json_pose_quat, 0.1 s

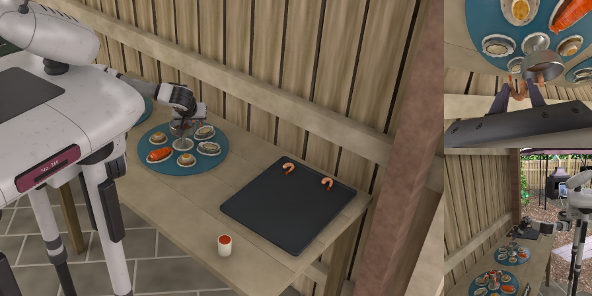R 707 79 143, 58 27 -77, -52 85 -9, 36. Base. Camera -340 -847 1051, 64 49 -60, 61 -79 0
{"arm": {"position": [0.707, 0.079, 0.143], "rotation": [0.339, -0.268, 0.900, 0.049], "gripper": 0.036}, "base": [0.000, 0.000, 0.000]}

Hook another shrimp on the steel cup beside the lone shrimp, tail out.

{"arm": {"position": [0.709, 0.094, 0.142], "rotation": [0.362, -0.257, 0.894, 0.050]}}
